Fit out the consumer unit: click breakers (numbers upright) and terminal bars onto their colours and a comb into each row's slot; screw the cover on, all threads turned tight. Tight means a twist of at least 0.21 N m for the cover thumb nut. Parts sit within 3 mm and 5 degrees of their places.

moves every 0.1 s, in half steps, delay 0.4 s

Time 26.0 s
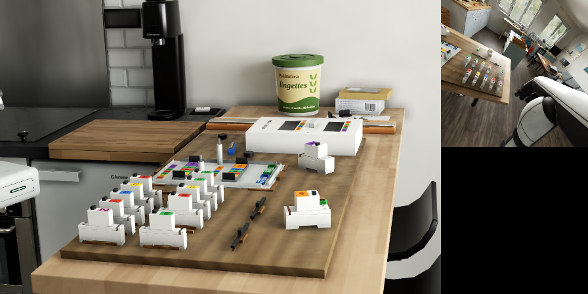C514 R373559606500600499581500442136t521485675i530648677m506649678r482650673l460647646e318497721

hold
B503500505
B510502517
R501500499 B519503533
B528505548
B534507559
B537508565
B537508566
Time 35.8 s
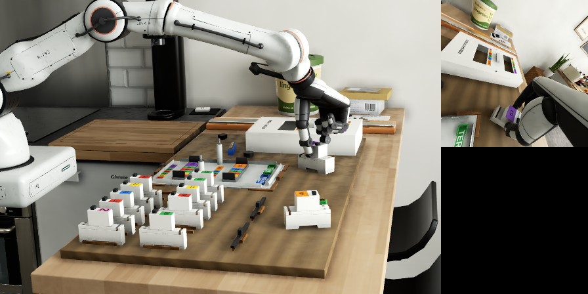C514 R555612692501600500572499569016t521539676i522590678m509562603r486557591l470556582e434529680

Rm500500496r499501496l500501497
R497494500
R497482500m500500496r499501497l500501497
R494470500500502500500
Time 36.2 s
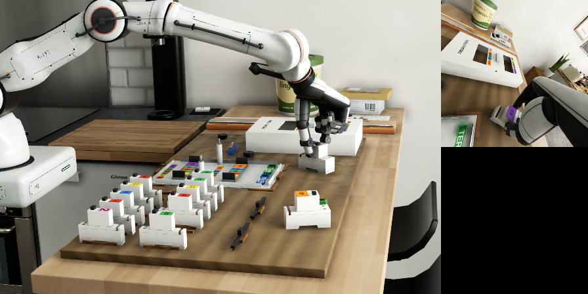C514 R555612692501600500572499569015t521540676i521590678m509562596r486557586l470557577e434529680

R482464501500516500500m500501497r500502498l500501498
R463464504500532500500
R449468506500544500500m500502499r500502498
R443478509500550500500
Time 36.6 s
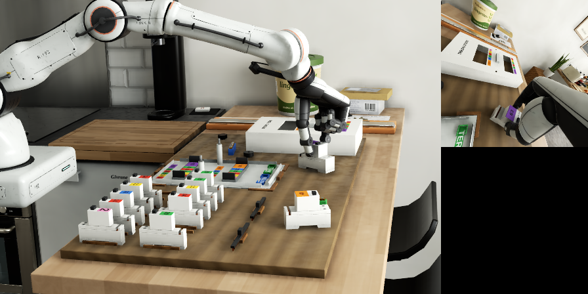C514 R555611692501600500572499569015t521540676i521591678m509562592r486558582l469558575e434529680

R444484507500548500500
R450486508499544499500
R454488506497542500500
R456488508499538501500
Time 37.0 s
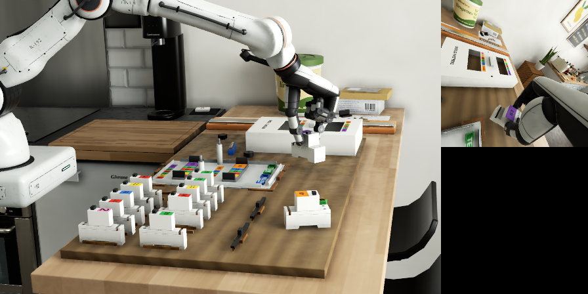C514 R549604692501600500585499552015t521540676i521591678m509563589r486560580l469559573e424514684

R459486505499534501500
R462488505499534501500
R462488505499534501500
R462490505499534501500
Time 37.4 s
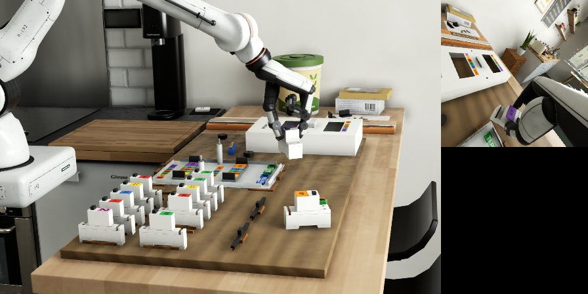C514 R538602694502600501598498519016t521540676i521591678m509564589r486560579l469559572e410500689

R462488505499536501500
R462488505499536501500
R456486505497540503500
R446486506497550503500
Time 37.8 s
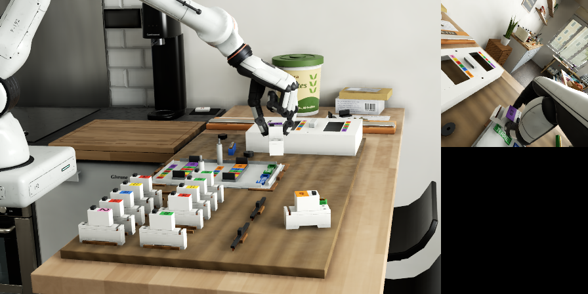C514 R528600696502600501599499489016t521540676i521591678m509564589r486560579l469559572e399493693

R439484507499558501500
R434482508499562501500
R433482507497564503500
R433482507497564503500
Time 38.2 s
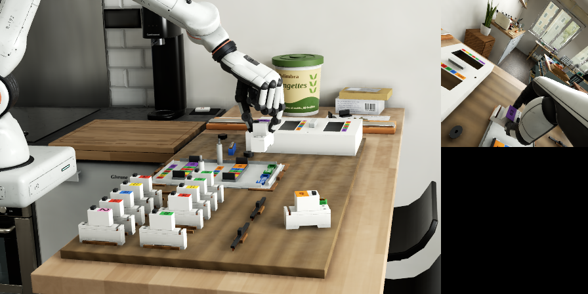C514 R519598698501600501591499460016t521540676i521591678m509564589r486560579l469559572e392490696

R432482508498564504500
R432482508500564503500
R432484508500564503500
R433488507500564506500
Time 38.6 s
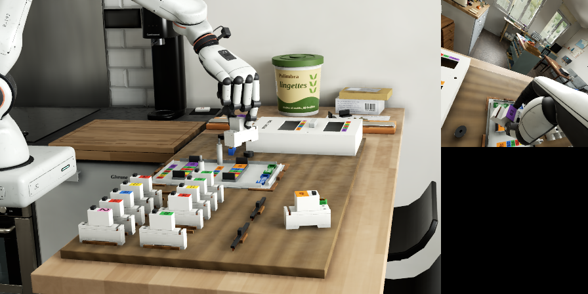C514 R506595699502600501567499426016t521540676i521591678m509564589r486560579l469559572e387489699

R433500507500562506500
R436524507501560504500
R443546506501552504500
R464556503500532503500
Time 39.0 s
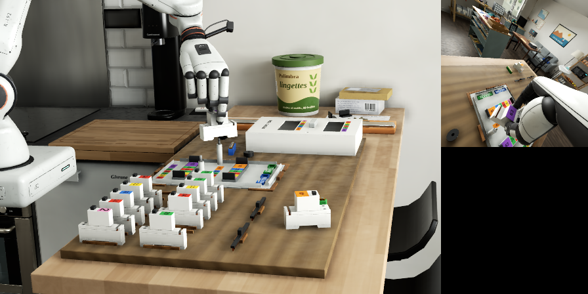C514 R492592702503600500525499403016t521540676i521591678m509564589r486560579l469559572e386488702

R486548499500514503500
R494528500
hold
R497496497
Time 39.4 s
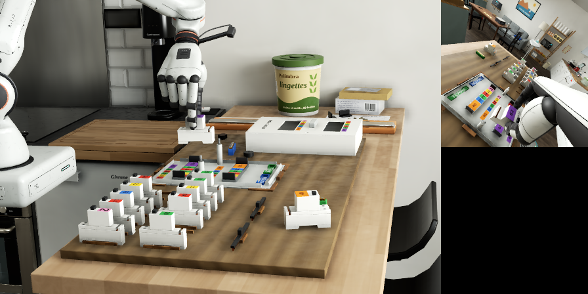C514 R478597704502600500481500402016t521540676i521591678m509564589r486560579l469559572e390490705

hold
hold
R497510497500502500500
R496524496
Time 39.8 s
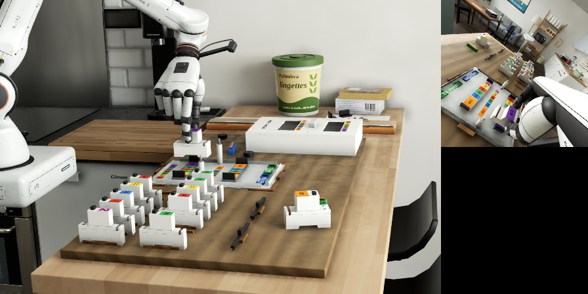C514 R477604704501600500475500403016t521540676i521591678m509564589r486560579l469559572e394492706

R496534496501502501500
R497532497
R497528497
R496526498
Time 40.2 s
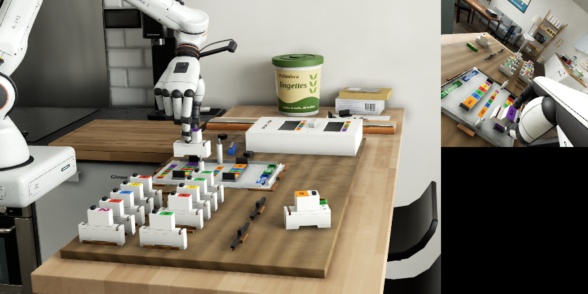C514 R476606704501600500474500403016t521540676i521591678m509564589r486560579l469559572e395493706

R494534497
R496542498
R496538498
hold
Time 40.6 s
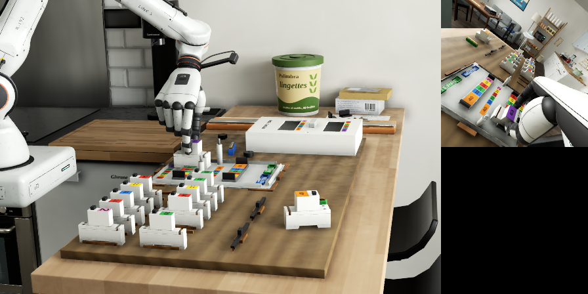C514 R476612704501600500474500404016t521540676i521591678m509564589r486560579l469559572e397494707

hold
R496504498
R496490498
R496490498
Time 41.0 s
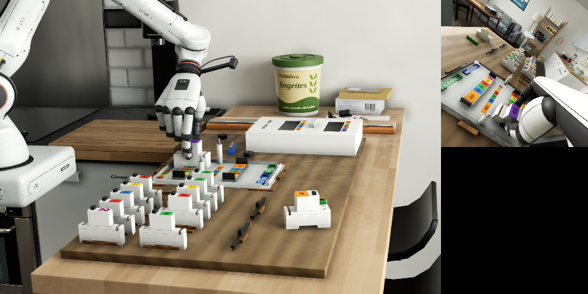C514 R477615704501600500474500404015t521541676i522590677m509564589r486560579l469559572e399495708

hold
hold
hold
R499494499
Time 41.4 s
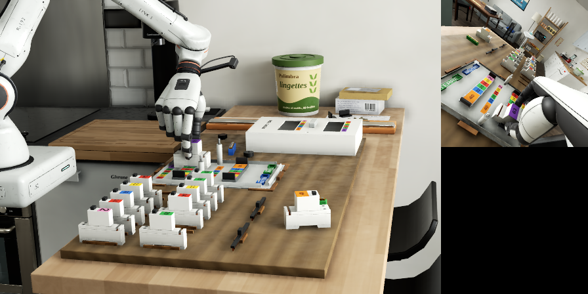C514 R476614704500600500474500404016t521540676i521590678m509564589r486560579l469559572e398495707

hold
R497494497
hold
hold
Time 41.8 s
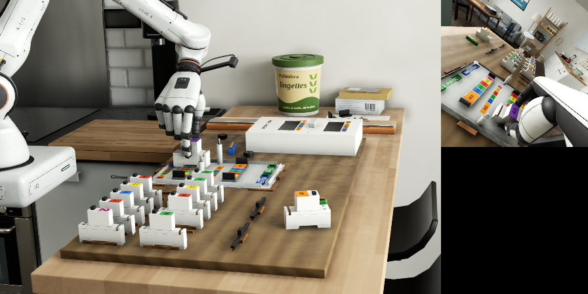C514 R476614704500600500474500403016t521540676i521591678m509564589r486560579l469559572e398494707

hold
R497496500
R497494500
hold
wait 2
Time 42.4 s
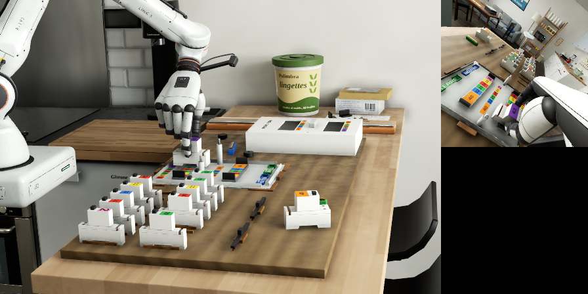C514 R476613704500600500474500403016t521540676i521591678m509564589r486560579l469559572e398494707

R497486497
R497476497
R497470497
R499470499
R499472499
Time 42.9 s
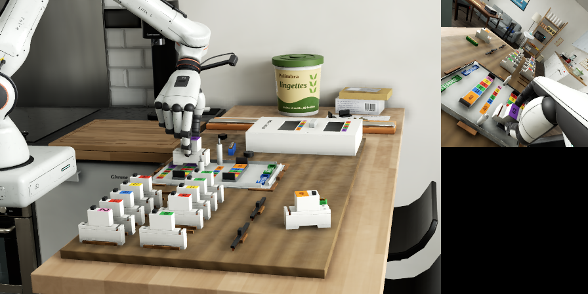C514 R476613704500600500474500403016t521540676i521591678m509564589r486560579l469559572e398494707

R499474499
R499484499
hold
hold
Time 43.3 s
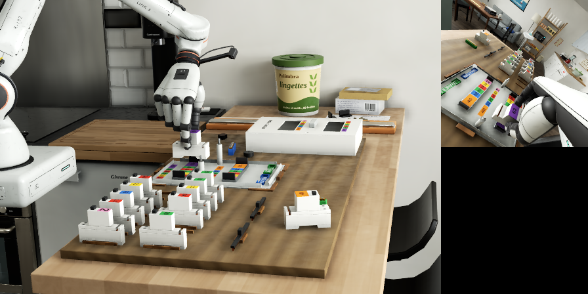C514 R476607704500600500474500403016t521540676i521591678m509564589r486560579l469559572e395492706

hold
hold
hold
R496506498500500497500
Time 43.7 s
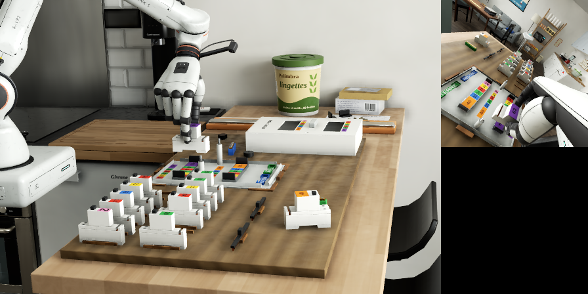C514 R476604704500600500474500403016t521540676i521591678m509564589r486560579l469559572e394492706

R496518498499502496500
R497522500
R499520499
R497520497
R497522497
R497522497
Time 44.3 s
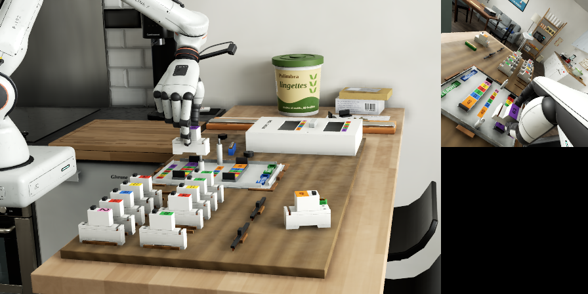C514 R476607704502600500473500404016t521540676i521591678m509564589r486560579l469559572e395493706

R496518498
R497510500
hold
hold
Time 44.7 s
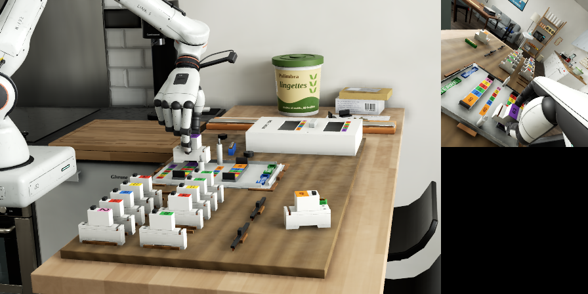C514 R476612704502600499473500404016t521540676i521591678m509564589r486560579l469559572e397494707

R497510497t502527492i504474491r500501500
R497520497t502528491i504473491
R496528498i505473491
R496536498t503528491
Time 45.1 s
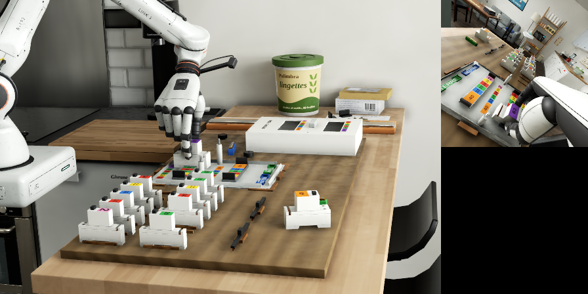C514 R476615704502600499473500404016t521540676i521591678m509564589r486560579l469559572e398494708

R496544498
R494546497
R494546497
hold
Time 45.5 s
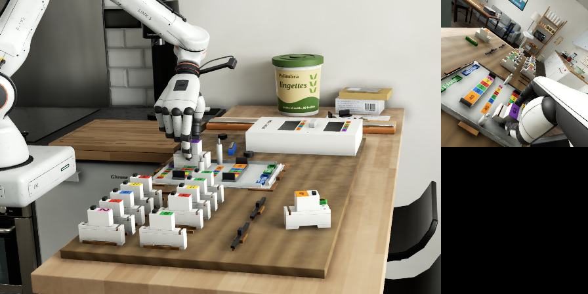C514 R476615704503600500473500404015t520541676i521591677m509564589r486561580l469559572e399495708

hold
R494528497
R494512497
R496500498
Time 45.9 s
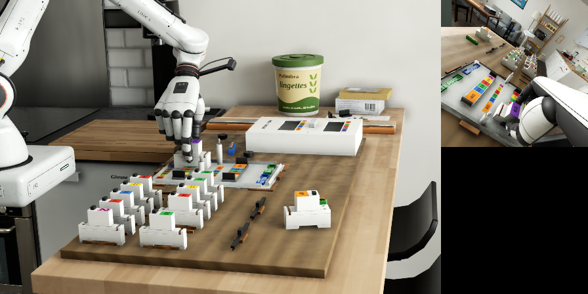C514 R477617704504600501473502404015t520542675i523592678m509564589r486561580l469559572e399495708

R496490498
R497488497
hold
hold
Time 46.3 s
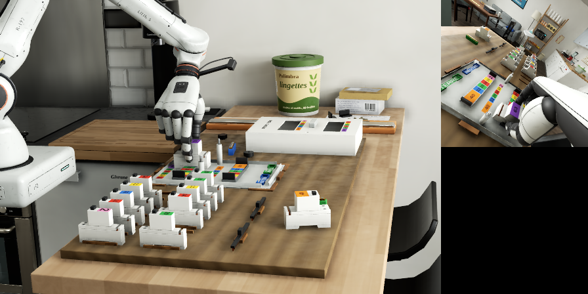C514 R476616704503600500473501404015t520541675i523591678m509564589r486561580l469559572e398495708

hold
R497496500
R497494500
hold
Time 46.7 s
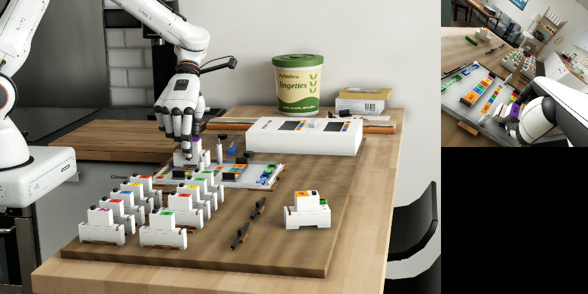C514 R476615704502600500473500404015t520541676i523591678m509564589r486561580l469559572e398495708

R497496497
hold
hold
hold
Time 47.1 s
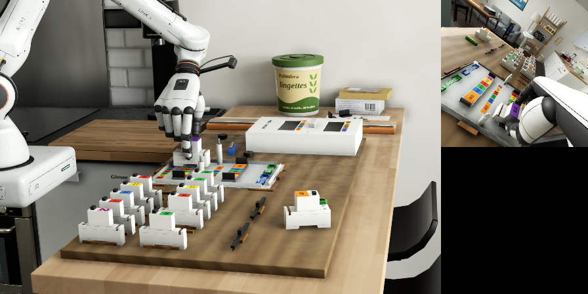C514 R476614704502600500473500404015t520541676i523591678m509564589r486561580l469559572e398494708

hold
R499496499
R499494499
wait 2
R497498497
hold
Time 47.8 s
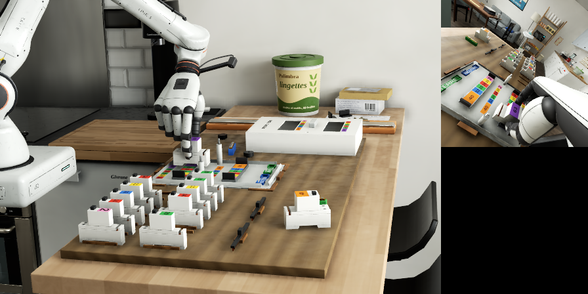C514 R476614704502600500473500404015t520541676i523591678m509564589r486561580l469559572e398494707

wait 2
R497484500t503526493i503473491
R499472499t503525493i503475492
R497468497t503524493
R497472497t503523493i503476492
R499482499i503477493
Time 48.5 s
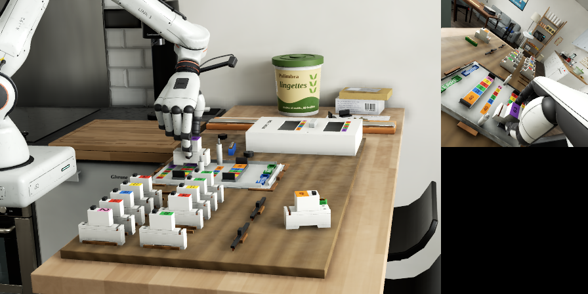C514 R476614704502600500473500404015t520541676i523591678m509564589r486561580l469559572e398494707

Rt503523494
R496498498
hold
hold
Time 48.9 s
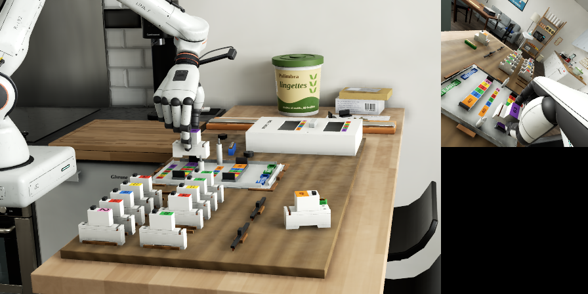C514 R476608704502600500473500404015t520541676i522591678m509564589r486561580l469559572e395493706

Rt503522494
Ri503477493
R497500497
Rt502522494
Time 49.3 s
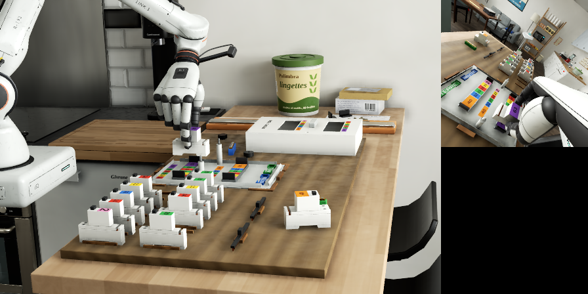C514 R476607704502600500473500404015t520541676i522592678m509564589r486561580l469559572e395493706

hold
hold
R497508500497500497500
R497518500496500496500
R497524500
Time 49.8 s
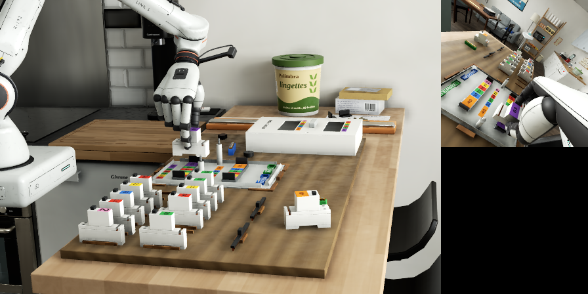C514 R476608704502600500473500404015t520541676i522591678m509564589r486561580l469559572e395493706

R497522497
R497522497501500499500
R496520498
R497512500
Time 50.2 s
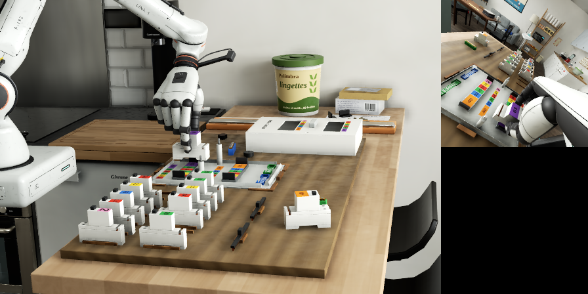C514 R476611704503600498473499404015t520541676i522591678m509564589r486561580l469559572e396493707

hold
hold
R497512497t502527492i504473491
R496524498t502528491i504472490
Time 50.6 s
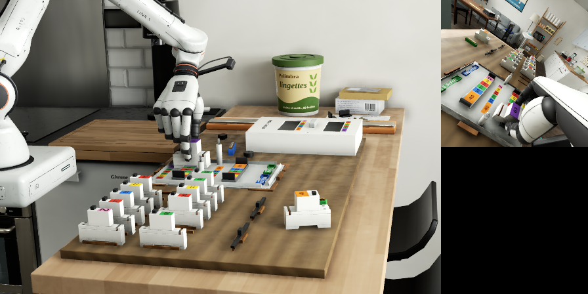C514 R476616704504600498473499404015t520541676i522591678m509564589r486561580l469559572e398494708

R496534498t504527491
R494544497
R494554497
R493562495
R493564495
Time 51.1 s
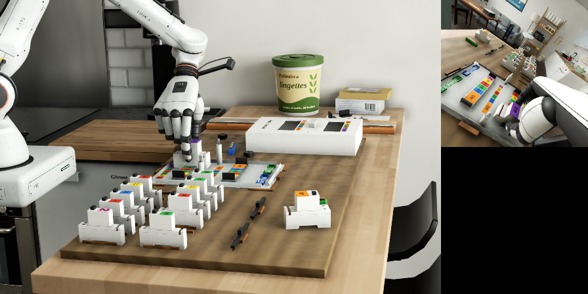C514 R476616704505600498473500404015t520542676i521592678m509564589r486561580l469559572e398495708

hold
R504502499500500500500
hold
hold
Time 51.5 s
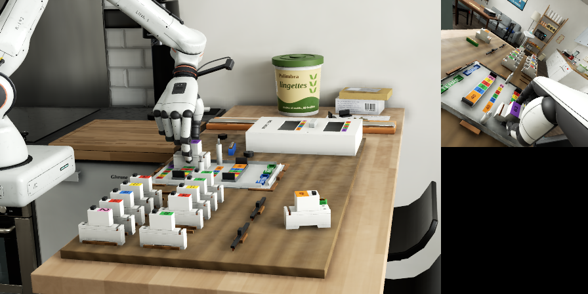C514 R477617704507600500473501404014t519543674i521593678m509564589r486561580l469559572e398494708

hold
hold
R500502497
R499500499
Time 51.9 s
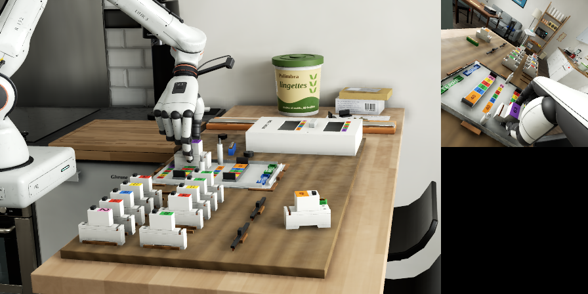C514 R477617704507600501473503404015t519542675i521592678m509564589r486561580l469559572e397494707

hold
R499496499
R499494499
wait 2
R499492499
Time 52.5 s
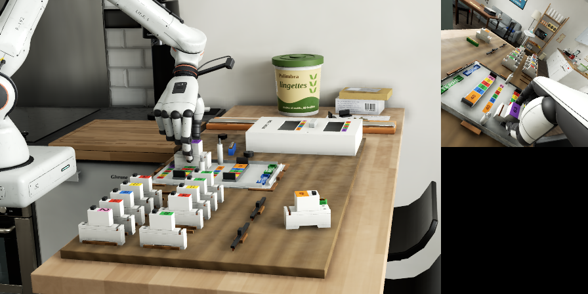C514 R477616704507600500473502404015t520542675i521592678m509564589r486561580l469559572e397494707

R499490499
hold
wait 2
R499500499
R499506499t503520495i504478494
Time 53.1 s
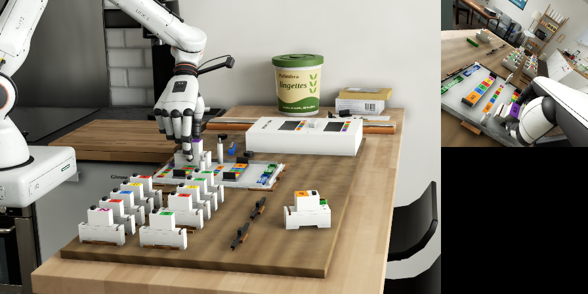C514 R477616704507600500473502404015t520542675i521592678m509564589r486561580l469559572e397494707

Rt501507499i501492499
Rt500499500i500501500
Rt500498500
Ri500501499
Rt501498500i500502500
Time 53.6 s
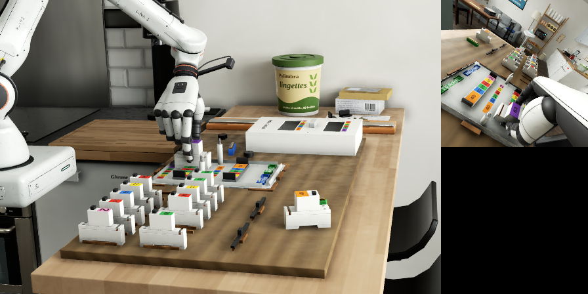C514 R477616704507600500473502404015t519542675i521593678m509564589r486561580l469559572e397494708

Rt501496500i500503500
Rt501495500i500503500
hold
Rt500499500m500499503r500499502l500499502
R497496497t501499501m500499508r500496505l501497504
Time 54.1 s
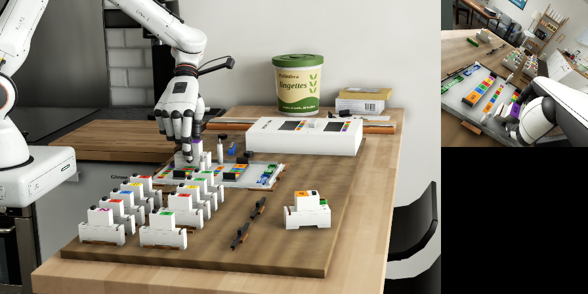C514 R477616704507600500473502404019t519540675i521595678m509564589r486561580l469559572e397494708

R497486497m500499508r500497509l501497508
R497476497i500501500m500499506r500500506l500499505
R499472499m500500503r500500504l500499503
R499476499m499500503r500500503l501500502
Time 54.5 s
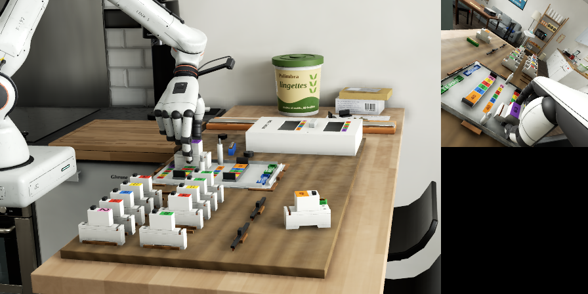C514 R477617704507600500473502404025t520535675i521598678m509564590r486561580l469559573e397494708

R499486499m499500503l501500502
Rm500500503r500500503l501500502
Rm500500503r500500503l500500503
Rm500500503
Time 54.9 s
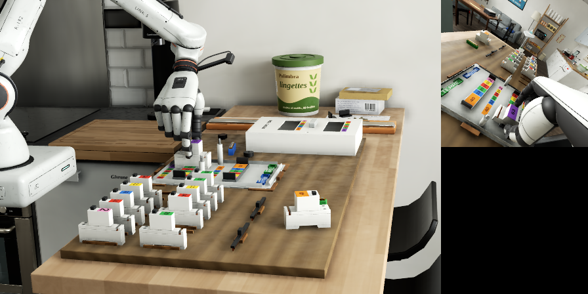C514 R477613704507600500473502404025t520534676i521599678m509562598r486559588l469556580e396493707

R497492497t501496500i500502500m500500503r500499502l500500502
R497466497t501494500i500504500m500500503
R499444493500496500500i500504500
R502448466499476501500
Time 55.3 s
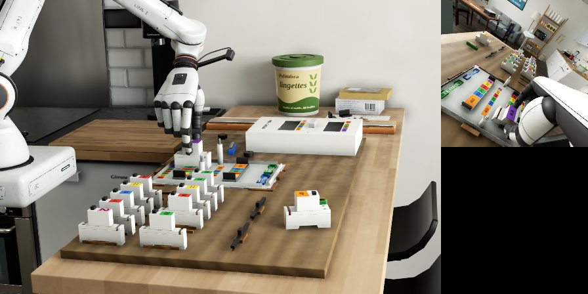C514 R477611704507600500473502404026t520534677i521600678m509562601r486558592l470556582e395493707

R507470437497456503500
R509488418497444503500
R510498413499438501500
R508500411497436500500
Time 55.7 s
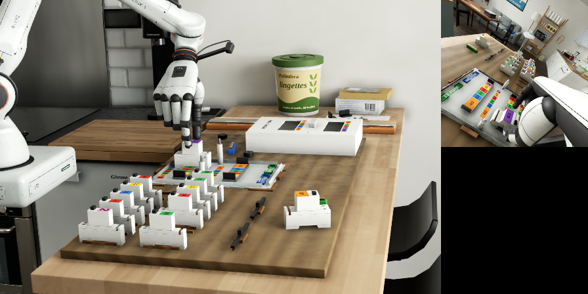C514 R477604704507600500474502403032t521529677i521604678m509562605r486557594l469556584e392491705

R508500411497436500500
R508502411497438500500
R508502414496440498500
R506502421496444498500
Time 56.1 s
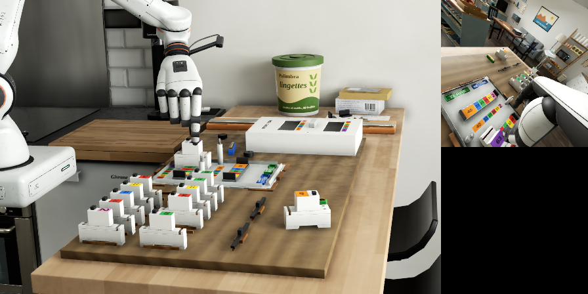C514 R480601685504600501520501402034t521528677i521604678m509562605r486557594l469556584e377485696

R506500427497448500500
R506500438497458497500
R505498455497470497500
R503498468499478499500
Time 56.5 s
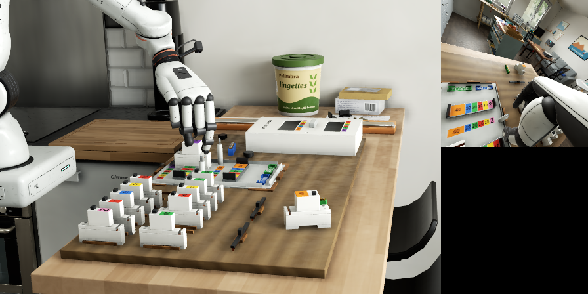C514 R482602668502600501558500419034t521528677i521605678m509562605r486557594l469556584e369484692

R503498470499480499500
R501500469499480499500
R501500469499482499500
R503500470499482499500
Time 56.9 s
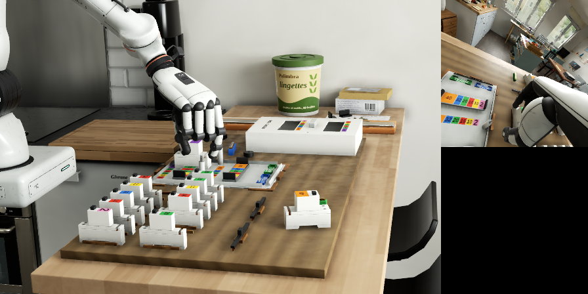C514 R483602655501600501582499442034t521528677i521605678m509562605r486557594l469556584e368484690

R503498470499480499500
R501498472499480501500
R501500472499482501500
R501500475500482500500
